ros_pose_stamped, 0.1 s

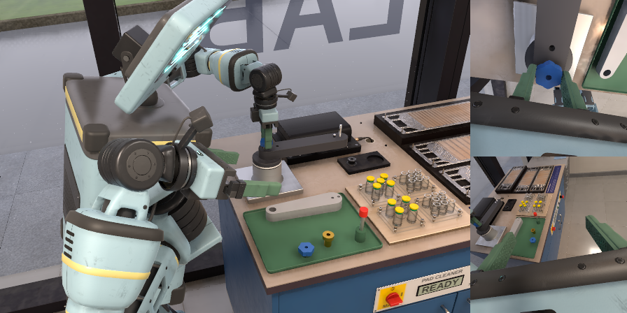R 135 -365 449, 90 10 -42, 13 -99 4, 110. L 438 159 160, 0 0 -100, -26 -96 0, 39. Base. Camera -124 -922 860, 33 78 -52, 91 -42 -5
right_pose: {position: {x: 0.1353, y: -0.3646, z: 0.4491}, orientation: {x: -0.841, y: -0.065, z: -0.537, w: 0.019}}
right_gripper: {position: 0.1100}
left_pose: {position: {x: 0.4375, y: 0.1586, z: 0.1604}, orientation: {x: -0.991, y: 0.133, z: 0.002, w: 0.002}}
left_gripper: {position: 0.0386}
base: {forward: 0.0000, left: 0.0000, turn_left: 0.000}

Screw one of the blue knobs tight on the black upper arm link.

right_pose: {position: {x: 0.1356, y: -0.3648, z: 0.4492}, orientation: {x: -0.840, y: -0.065, z: -0.538, w: 0.019}}
left_pose: {position: {x: 0.4385, y: 0.1586, z: 0.1604}, orientation: {x: -0.940, y: 0.342, z: 0.001, w: -0.002}}
left_gripper: {position: 0.0292}
base: {forward: -0.0001, left: 0.0002, turn_left: 0.000}
